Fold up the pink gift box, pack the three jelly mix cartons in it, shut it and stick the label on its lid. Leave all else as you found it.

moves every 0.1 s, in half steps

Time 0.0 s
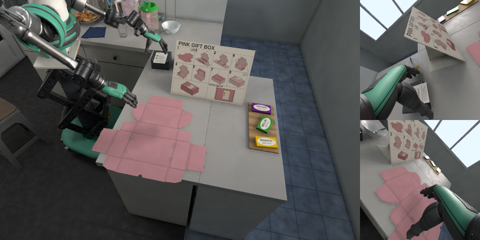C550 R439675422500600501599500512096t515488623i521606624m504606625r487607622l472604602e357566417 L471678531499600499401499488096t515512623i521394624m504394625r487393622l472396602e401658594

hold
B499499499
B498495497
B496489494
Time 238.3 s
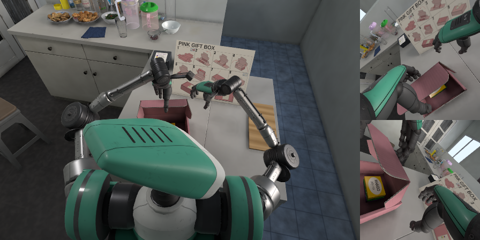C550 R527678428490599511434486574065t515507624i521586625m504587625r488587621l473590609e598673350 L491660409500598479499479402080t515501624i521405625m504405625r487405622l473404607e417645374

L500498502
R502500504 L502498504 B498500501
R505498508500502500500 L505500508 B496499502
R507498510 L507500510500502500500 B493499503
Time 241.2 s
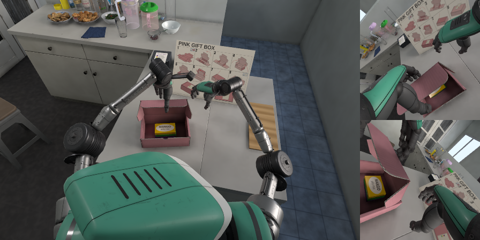C550 R528678427491599510434486574065t515507624i521586625m504587625r488587621l473590609e587669340 L491660409499598479499479402080t515501624i521405625m504405625r487405622l473404607e429642348

R493494490511498509500 L421482484t500497500i500503500m500503500r500502500l500507503
R491494487513498511500 L410484483504504498500t500494500i500500499m500505500r500504500
R489494487513498511500 L423490488510508495500i500499500m500505500
R493494488513498511500 L442502496516514495500t500495500m500505500r500504500
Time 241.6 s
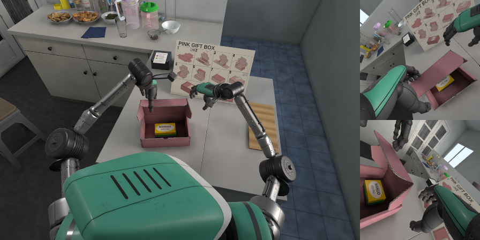C550 R526676425483597519435475571065t515507624i521586625m504587625r488587621l473590609e591673337 L474658407501599483496484401073t515496624i521406625m504410625r487409622l473411609e413645345

R493494488513496513500 L456510503521520492500t500496500i500505500m500501500r500505500
R493494488511496513500 L462516507523522492500t500487500i500511500m500503500
R491496487511498511500 L463516509525522490500t500499500i500504500e433532463
R491494487513498511500 L463516509525522490500t500499500i500502500
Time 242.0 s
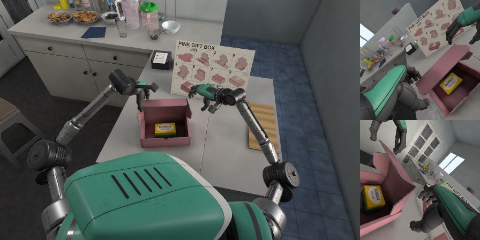C550 R524675423474593527436462567065t515507624i521586625m504587625r488587621l473590609e595677333 L466660409505600501480502402059t515487624i521413625m504413625r487413622l473411609e399652338

R491494489513496511500 L462516507527524490500t500506500i500501500
R491494489513496513500 L465516509527524490500i500502500
R491496489511498513500 L465518509525522488500i500501500
R489496489509498511500 L465518509525522488500t500501500
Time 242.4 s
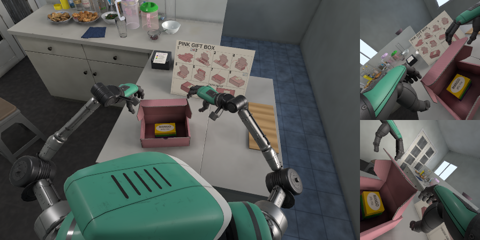C550 R521674421465587535439451562065t515507624i521586625m504587625r488587621l473590609e597681329 L458664411514597519465523409064t515493624i521414625m504414625r487413622l473411609e387660328

R487496489509498507500 L463518509527524490500
R483498491506498504500 L463518509527524490500
R479500494 L463518509525522490500
R476500496 L469518508525522490500l500499500
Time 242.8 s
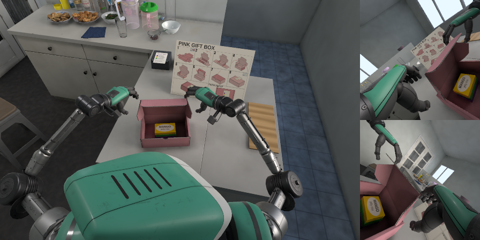C550 R518673420461584538440446559065t515507624i521586625m504587625r488587621l473590609e597683328 L450667414526590535453543423064t515493624i521414625m504414625r487413622l473411609e378666317

R476502496 L479520510523520490500
R476502496 L511524511516512493500
R480500496 L545524511508506495500
R484500497 L561518506
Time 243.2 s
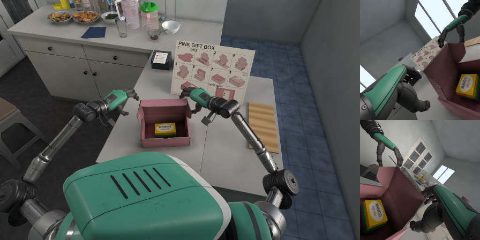C550 R512674419461584538440446559065t515507624i521586625m504587625r488587621l473590609e595684329 L452672416534584543448555434064t515493624i521414625m504414625r487413622l473411609e378671315

R486500497 L556510500e518502525
R486500497t500501500 L548504496
R486500495 L540500497
R486502497 L534502497
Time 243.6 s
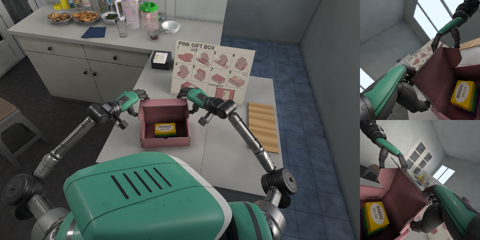C550 R510674418461584538440446559064t514507624i521586625m504587625r488587621l473590609e594684330 L463674416534584543448555434064t515493624i521414625m504414625r487413622l473411609e381671319

R486500497t501501500 L532500498
L520500499t500499500
hold
R498498500
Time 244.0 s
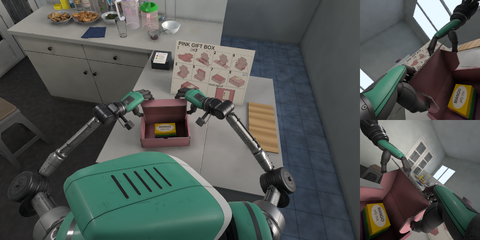C550 R508674418461584538440446559064t514507624i521586625m504587625r488587621l473590609e593684331 L467674416534584543448555434064t514493624i521414625m504414625r487413622l473411609e383672321

Rt502501500
Lt501499500
hold
Rt501502501
R500500498 L500500498
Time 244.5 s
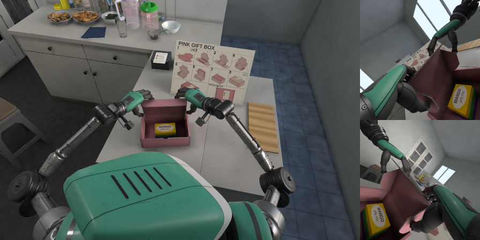C550 R508674418461584538440446559065t515507624i521586625m504587625r488587621l473590609e593684331 L467674416534584543448555435064t514493624i521414625m504414625r487413622l473411609e383672321

R501506492 L499506492
R501510484 L501510484t502499500
R501512480t501501500 L501512480
R503512482 L501512480
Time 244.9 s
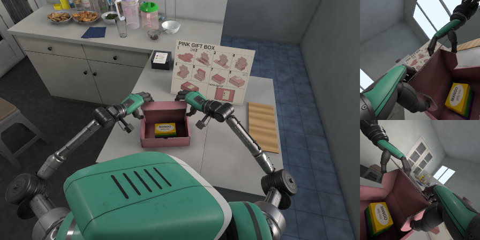C550 R508676415461584538440446558063t515508625i521586625m504587625r488587621l473590609e595685329 L467676414534584543448555435064t515493624i521413625m504414625r487413622l473411609e382673319

R503516484t501500499 L501514482
R501516484 L501516484
R501518484 L501518486
R501516486 L501518486i500502500
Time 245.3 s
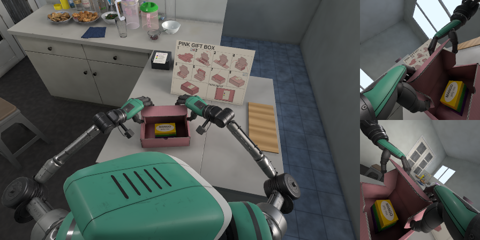C550 R508679412461584538440446559063t515508624i521586625m504587625r488587621l473590609e597687326 L467679410534584543448555435064t516492624i521412625m504414625r487413622l473411609e380674317

R501518486 L499518486
R501516486 L501516486
R501510492t500499500 L501512490i501504500
Ri500499500 Lt500500501
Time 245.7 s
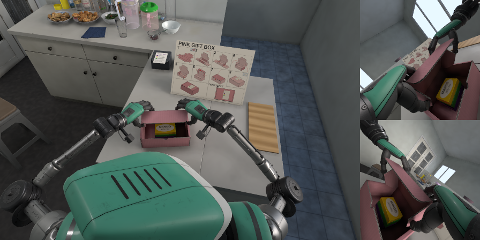C550 R509682409461584538440446559064t515508624i521587625m504587625r488587621l473590609e598688323 L467682408534584543448555435065t516492624i521412625m504414625r487413622l473411609e379675314

Li501505501
L500500500
Lt500501499r500501500l499500500
Rt500501501 Lt500495499i500505500m500501500r500506500l500506500
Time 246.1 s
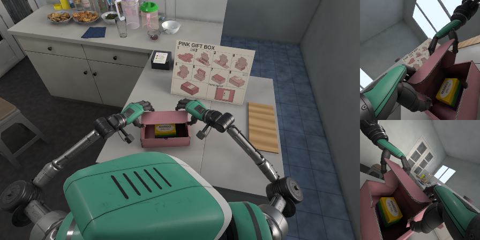C550 R508682409461584538440446559065t515506624i521586625m504587625r488587621l473590609e598688323 L467682408534584543448555435065t515493625i521413626m504414625r487414622l473412610e379674314

Lt500488499i500508500m500503500
Lt501483499i499511500m500505500
Lt501492500i500508500m500503500
R498498500t500502500 Lt500497500i500509499m500505500r500505500l499504500
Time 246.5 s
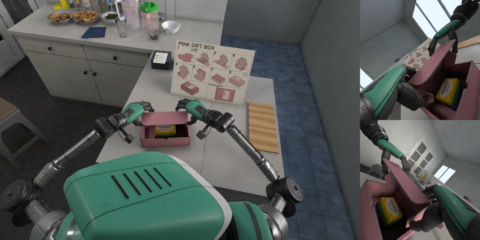C550 R509682409461584538440446559065t515507625i521586625m504587625r488587621l473590609e598688323 L468682408534584543448555435050t516482624i521416626m504418625r487419622l473418609e379675314

Lt500501500i500508499m500504500r500506500l499506500
Lt499502500i500506500
Lt500502500m500501500
R500504498498500498500 L500504498496498504500t500503500i500503500m500499500
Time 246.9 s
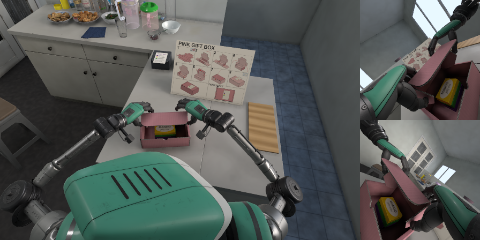C550 R508682409461584538440446559064t515507625i521586625m504587625r488587621l473590609e598688324 L467682407534584543448554434050t515485624i521418626m504422625r487425622l472423609e379674314

R500510494493500492500t500501499 L500512494492498507500
R499516492489500489500 L501518490489500509500t500502500
R499518490487500489500 L501520490487500511500
R499518492487500489500 L501520492487500511500i500503500
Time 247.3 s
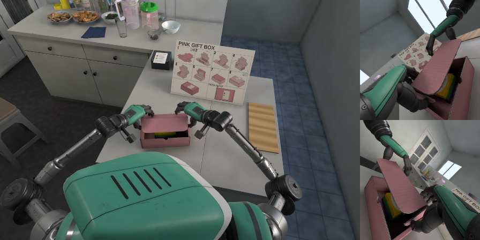C550 R508686407468589531436455563063t515508624i521586625m504587625r488587621l473590609e598687325 L467686405528589536445545430053t514488624i521418625m504420625r487425622l472423609e380674316

R500518494487500487500 L500518494485500511500t501500500
R502518498487500487500 L498520498483500513500
R502518502485500485500 L496522502483500515500
R502514502487500487500 L498518502487500511500
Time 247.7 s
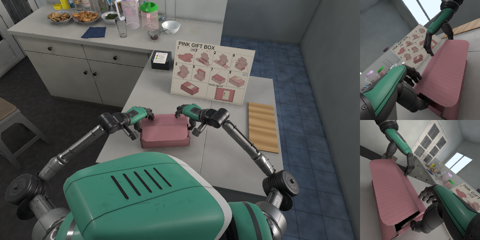C550 R509691407478595521432469566063t515508624i521586625m504587625r488587621l473590609e595685328 L467690405520595525441532425054t515488624i521418625m504420625r487425622l472423609e382673319

R502506502 L498508500492500507500
Rt500500501 L500502500
Li500503500
Rt500499500
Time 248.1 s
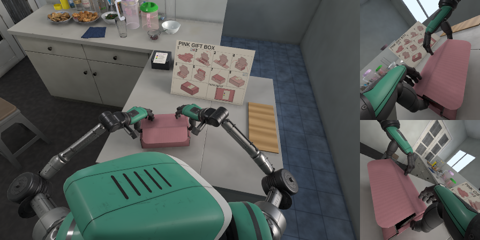C550 R509691407479596520432471567063t515508625i521586625m504587625r488587621l473590609e595684329 L466691405518596523441529425054t515488624i521418625m504420625r487425622l472423609e383673321

R499490508498500496500 L497490510496500502500
R500474522491498491500 L492470527489498509500
R503462534489498489500 L485454537485496513500t500501500i500501500m500498500r500499500l500498500
R505460540489500489500 L483450535487496511500t500506500i500495500m500493500r500491500l500491500e529462540
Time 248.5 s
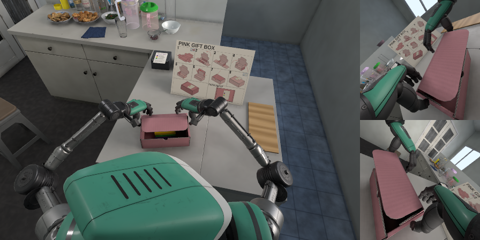C550 R510686412485598514429479568064t515507624i521586625m504587625r488587621l473590609e590680335 L464685410512598515441519422054t515488624i521419625m504419625r487424622l472422609e387670326

R517464539491500491500i500501500r500501500 L477444512489490509500t500511500i500489500m500488500r500485500l500484498
R537468533494500494500 L470434476492478507500t500511500i500488500m500488500r500482499l500484497
R556472528498500496500 L468428450494470504500m500492500
R570472523 L467428440494468504500
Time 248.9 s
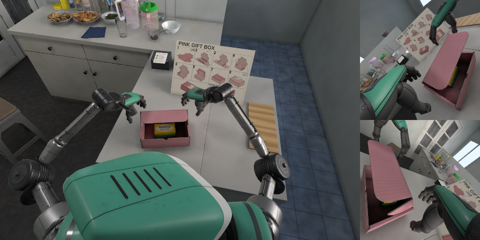C550 R519679419489599510428485568065t515507624i521587625m504587625r488587621l473590609e587674339 L457671404506599510454512412078t515500624i521407625m504407625r487406621l472405607e386662328

R557478518500502498500 L486438451490468505500
R529492508 L518454471486468503500
R508498503500500500500 L551472490482468503500
Re506494500 L577484506480468505500
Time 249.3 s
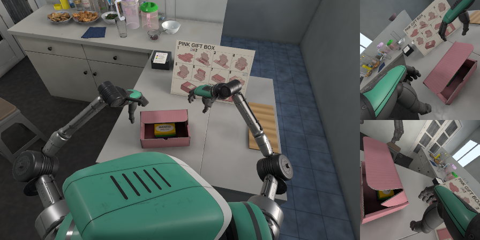C550 R525677421490599510428486568065t515507624i521587625m504587625r488587621l473590609e589672339 L463662399502600500476500403080t515501624i521406625m504406625r487405621l472404607e391655332

L591490513480468505500e595460565
L595492515480470503500e602458557
L593490513480470503500
L591492513480468503500
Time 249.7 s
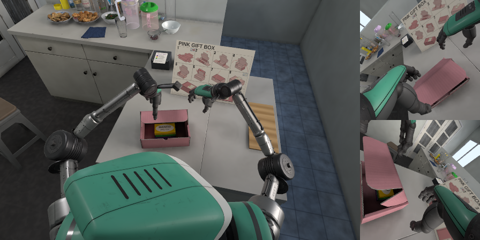C550 R525677421490599510428486568065t515507624i521587625m504587625r488587621l473590609e589671339 L483661401501599484499484401079t515501624i521406625m504406625r487405621l472404607e413647345

L571494511486476503500
L534498503494488500500
hold
R496498498
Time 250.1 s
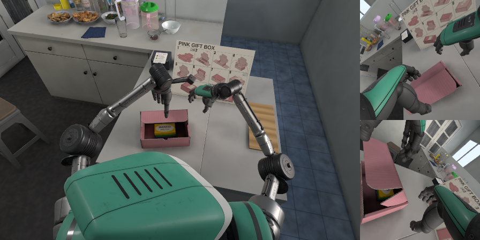C550 R525677421490599510429486568065t515507624i521587625m504587625r488587621l473590609e589671339 L490660402502598479508479403079t515501624i521406625m504406625r487405621l472404607e425644348

hold
hold
hold
R502500500
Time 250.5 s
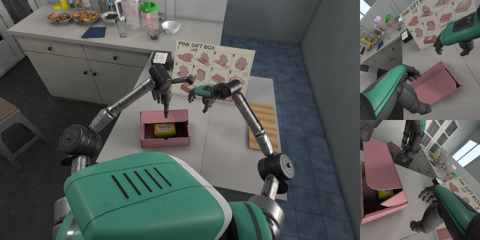C550 R525677421490599510428486568065t515507624i521587625m504587625r488587621l473590609e589671339 L490660402502598479507479402079t515501624i521406625m504406625r487405621l472404607e425644348

hold
hold
hold
L501528508
L501558514
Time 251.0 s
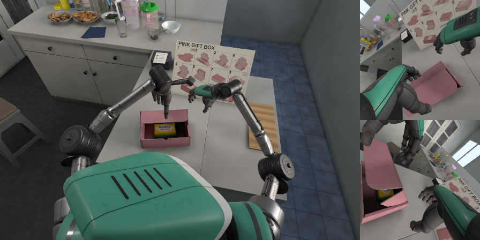C550 R525677421490599510429486568065t515507624i521587625m504587625r488587621l473590609e589671339 L490664403502598479508479402079t515501624i521406625m504406625r487405621l472404607e425645348

L503564510
L502554502
L501546492e486520499
L501544488502502500500e482518497
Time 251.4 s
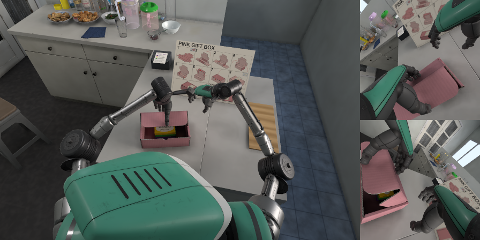C550 R525678421490599510429486568065t515507624i521587625m504587625r488587621l473590609e589671339 L490676403502598480507479402080t515501624i521406625m504406625r487405621l472404607e422651348

L501540490508502501500
L499536492516500501500t501498500i500501500m500501500r500502500l500501501
L500532496522500502500r500503500l500503501
L500532500524500502500t500492501i500503500m500502500r500506500l500505502
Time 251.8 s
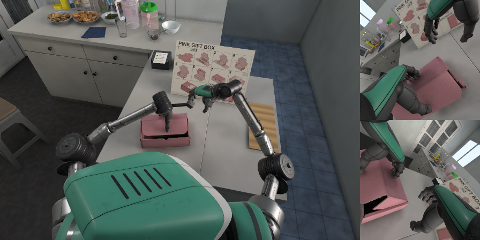C550 R525677421490599510429486568065t515507624i521587625m504587625r488587621l473590609e589672339 L491683402500600493507493401080t515501624i521407625m504406625r487407621l473408608e418655347

L498530506520500501500t500490501i500503500
L499528510516500501500t500490501i500504500m500503500r500504501l500501500
L499524510514500501500m500503500r500503501l500501500
L500516506512500501500m500503500
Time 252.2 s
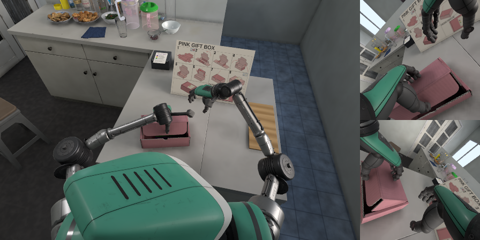C550 R525677421490599510429486568065t515507624i521587625m504587625r488587621l473590609e589672339 L490688404500600506507506400072t515496625i521410625m504409625r487412622l473414610e414659346

L500510504t500493500i500504500m500503500r500502500l499499499
R500500500 Lt500493500m500503500r500502500l499498499
Ll499498499
Li500502501
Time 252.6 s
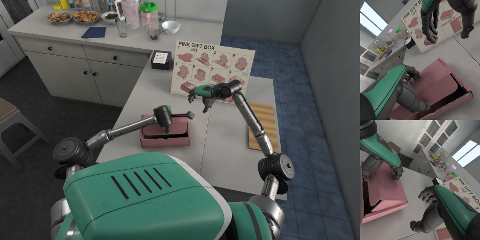C550 R525677421490599510428486568065t515507624i521587625m504587625r488587621l473590609e589672339 L490689405499600508507508401069t514495625i521411625m504410625r487414622l473416611e414659346

Lm500501501
L498504500500500500500t501496500
L500514494504500500500t501498500i500501500
L499526486508500499500t500499500i501500500
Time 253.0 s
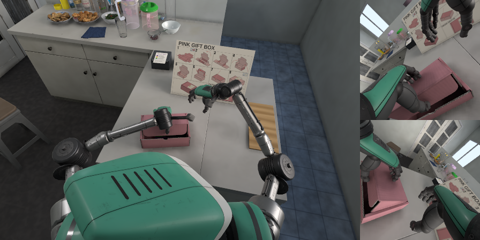C550 R525677421490599510429486568065t515507624i521587625m504587625r488587621l473590609e589672339 L491690404500599511507511401070t515495624i521411626m504410625r487414622l473416611e413660345

L499530482506500500500t500499500m500501500
L501530482t500499500m500501500
L500518478486500501500t500494500i500503500m500503500e500500500
L502506474476500500500t501491500i499505500m500505500e506492504
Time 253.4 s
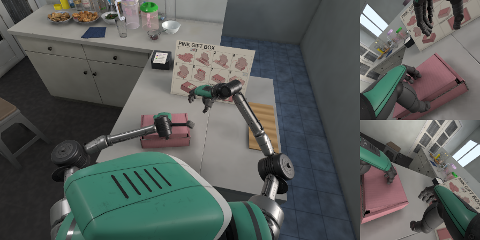C550 R525678421490599510429486568065t515507624i521587625m504587625r488587621l473590609e589672339 L491694399499600508507508401069t515493624i522411626m504407625r487415622l473416611e412662345

L502502470480500499500t500491500i499505500m500506500r500496500l499492498
L502510470488500499500t500505500i500499500m500504500l499493498
L502514474i500498500l499493498
L501512484i500497500
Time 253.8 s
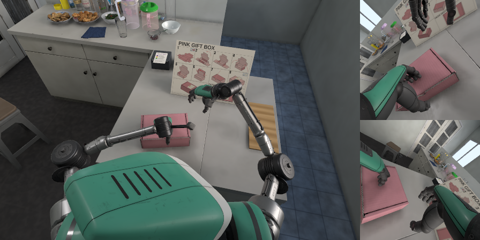C550 R525678421490599510428486568065t515507624i521587625m504587625r488587621l473590609e589672339 L491696393500600501507501400069t515494625i521411625m504410625r487411622l473410609e412662345

Li500499500
hold
hold
L500502496
L500504494
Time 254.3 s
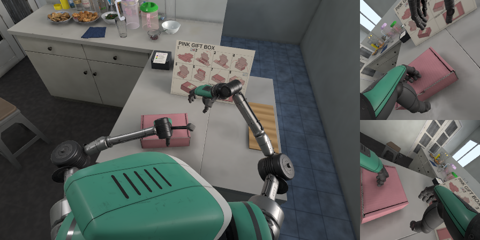C550 R525678421490599510429486568065t515507624i521587625m504587625r488587621l473590609e589672339 L491697393500600501507501400071t515496624i521410626m504410625r487411622l472408608e411663344

L500506496
L500500498m500502501
L500476498
L500450500
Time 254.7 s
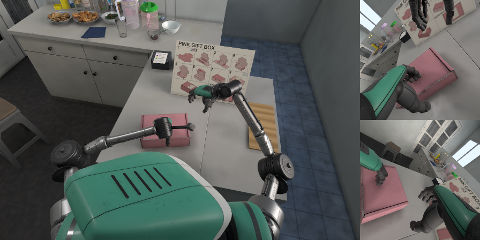C550 R525678421490599510429486568065t515507624i521587625m504587625r488587621l473590609e589672339 L491694392500600500507500400070t515496624i521410625m504412626r487411622l472408608e411662345

L500436502m500499500
L500436500
L500436498
L500440500e510466503
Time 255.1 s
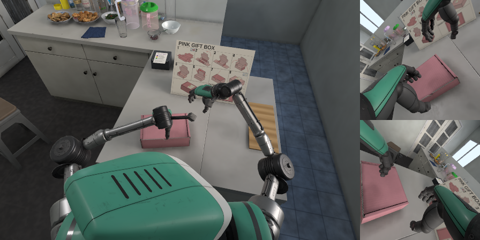C550 R525678421490599510429486568065t515507624i521587625m504587625r488587621l473590609e589672339 L491680392500600500507500400070t515496624i521410625m504411626r487411622l472408608e413657345

L500462500
hold
hold
hold
hold
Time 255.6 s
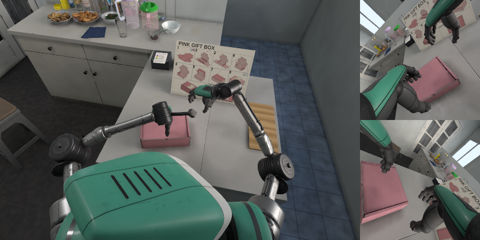C550 R525678421490599510429486568065t515507624i521587625m504587625r488587621l473590609e589672339 L491677392500600500507500400071t515496624i521410625m504411626r487411622l472408608e414654346

hold
R500498498
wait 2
R500498498 L500498498
R500486498e492498501 L502486498e510506501
R500466496502500500500e484486497 L502468498e518508497
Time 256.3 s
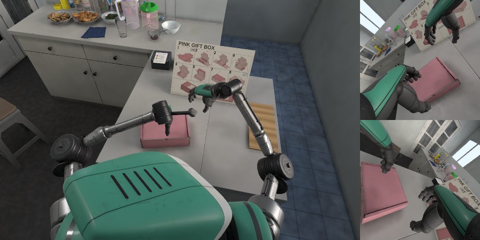C550 R525675421490599510429486568065t515507624i521587625m504587625r488587621l473590609e589671339 L491675392500600500507500400071t515496624i521410625m504411626r487411622l472408608e414655346

R500450496e477470494 L500452496e521498490
R500442496e475458494 L500444494502500500500e523488486
R498448496e477456494 L500448496e521484486
R500456500e481458493 L500456500e519480487
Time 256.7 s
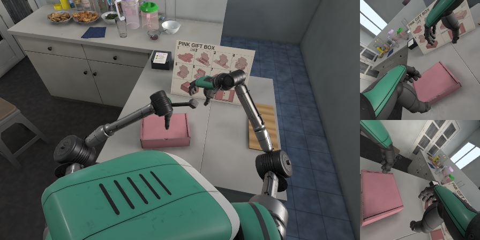C550 R525663420490599511428485568065t515507624i521587625m504587625r488587621l473590609e584663338 L491663392500600501507501400071t515496624i521410625m504411626r487411622l472408608e419653343

R500464502e483462491 L502464502e517480487
R500466502e483462491 L500464502e517480485
R500466502e481462491 L500464500e519482485
R500468500e481464491 L500468500e521486484
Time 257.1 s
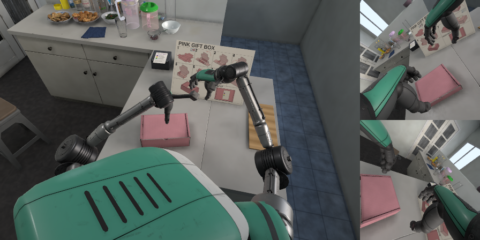C550 R525656420490599511428485568065t515507624i521587625m504587625r488587621l473590609e580655336 L491655392500600501507501400071t515496624i521410625m504411626r487411622l472408608e423648340

R500484500e483474491 L500482502498498500500e519496483
R500498502498500500500e486490495 L500498502e517510489
R500504502 Le510514495
hold
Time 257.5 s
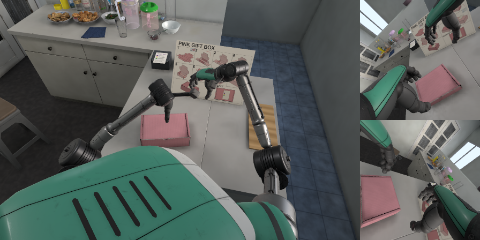C550 R525655421490599509428486568065t515507624i521587625m504587625r488587621l473590609e577652334 L491655392500600500507500400071t515496624i521410625m504411626r487411622l472408608e426649337

hold
hold
R500496498
R504500502502504502500
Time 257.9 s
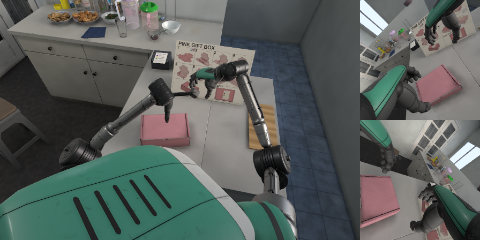C550 R525655421490599510429486569065t515507624i521587625m504587625r488587621l473590609e577652335 L491654392500600500507500400071t515496624i521410625m504411626r487411622l472408608e426649338

R513510509502514504500
R525518514505524508500
R536524519509532513500
R548530523513540517500
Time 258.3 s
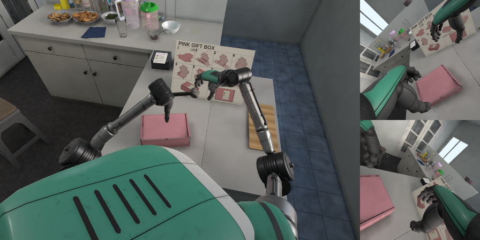C550 R531659425485597517445477580065t515507624i521587625m504587625r488587621l473590609e581656331 L491654392500600500507500400071t515496624i521410625m504411626r487411622l472408608e426649338

R558530520518544521500
R565526513522546524500e548550442
R569518505528546528500e553546432
R566510497534540528500e552542424
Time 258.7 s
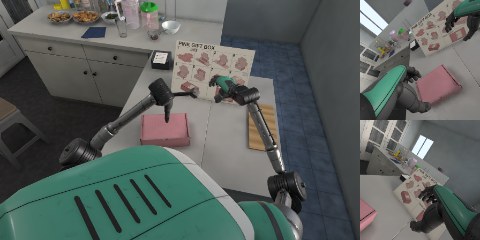C550 R545664428476588541481455587065t515507624i521587625m504587625r488587621l473590609e591667319 L491654392500600500507500400071t515496624i521410625m504411626r487411622l472408608e426649338

R564504493542528523500e546534422
R558506492545518515500e541526425
R549504484545508509500e537518429
R534502471544498505500e533512431
